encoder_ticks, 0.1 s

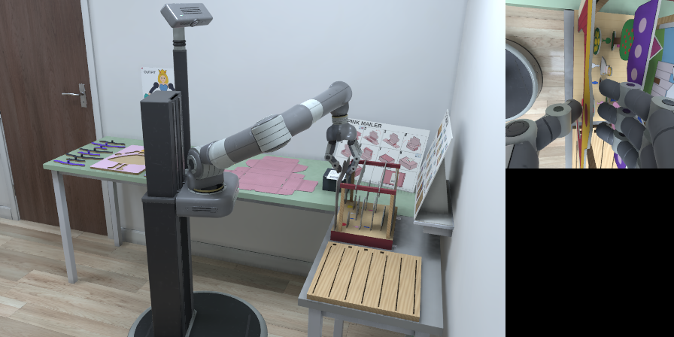R joints 49 63 104 105 -106 113 37, 578 83 238, 15 -2 -99, 96 -23 16, 18, tips 0 -22 176, 30 19 178, 0 20 178, -30 20 178. Torso joints 646. Base. Camera 389 -1636 858, -9 93 -35, 100 10 0
2605,2770,3233,3239,840,3334,2464,18,0,-22,176,30,19,178,0,20,178,-30,20,178,646,0,0,2048

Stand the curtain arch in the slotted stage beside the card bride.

2603,2746,3252,3209,849,3366,2431,55,0,-43,175,30,38,178,0,38,178,-30,39,178,647,0,0,2048
